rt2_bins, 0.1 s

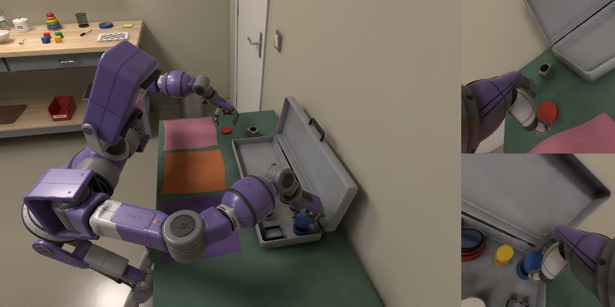R 720 -52 872, 1 0 -100, 100 9 1, 40, tips 14 17 124, 24 72 125, 6 72 125, -10 43 56. L 411 505 851, 0 -1 -100, -97 -25 1, 68, tips 15 -5 125, 23 -88 125, 7 -88 125, -10 -40 66. Base. Camera 535 -638 1613, -7 77 -64, 100 9 0

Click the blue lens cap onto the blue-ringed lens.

0 128 128 127 128 128 128 189 128 128 128 128 128 128 128 128 128 128 128 128 128 128 128 128 128 128 75 128 128 128 128 128 128 128 128 128 128 128 128 128 128 128
